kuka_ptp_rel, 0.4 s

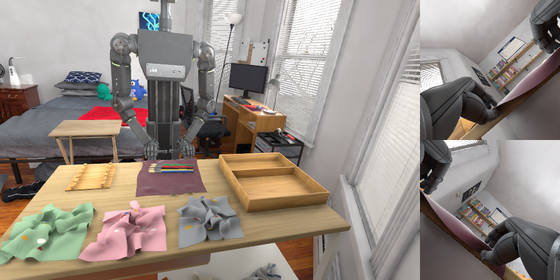R joints -13 8 -52 58 -131 -79 144, 314 -68 0, 91 0 -40, 40 0 91, 13, tips 13 27 104, 17 54 105, 4 52 105, -10 50 102, -23 51 92. L joints -14 13 -52 62 -129 -78 144, 313 94 2, 91 1 -41, -41 0 -91, 7, tips 13 -29 105, 18 -47 107, 3 -50 105, -11 -47 103, -23 -54 92. Torso joints 858. Base. Camera 1273 -71 499, -89 26 -37, 25 96 8

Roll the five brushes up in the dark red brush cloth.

R: PTP_REL {A1 -0.44, A2 0.36, A3 -0.05, A4 0.91, A5 0.04, A6 0.11, A7 -0.39}
R: GRIP(1.7)
R: SET_thumb({thumb_x 0.1, thumb_y 4.6, thumb_z 0.1})
R: SET_index({index_x 0.0, index_y -3.6, index_z 0.0})
R: SET_middle({middle_x -0.5, middle_y -5.9, middle_z 0.1})
R: SET_ring({ring_x 0.0, ring_y -6.1, ring_z 0.1})
R: SET_little({little_x -0.2, little_y -6.2, little_z 0.1})
L: PTP_REL {A1 -0.32, A2 0.23, A3 -0.05, A4 0.54, A5 0.01, A6 -0.01, A7 -0.23}
L: GRIP(0.0)
L: SET_thumb({thumb_x 0.0, thumb_y -7.0, thumb_z -0.5})
L: SET_index({index_x 0.3, index_y 1.7, index_z -0.7})
L: SET_middle({middle_x 0.0, middle_y 6.6, middle_z 0.2})
L: SET_ring({ring_x 0.0, ring_y 5.1, ring_z 0.1})
L: SET_little({little_x -0.2, little_y 6.1, little_z 0.1})
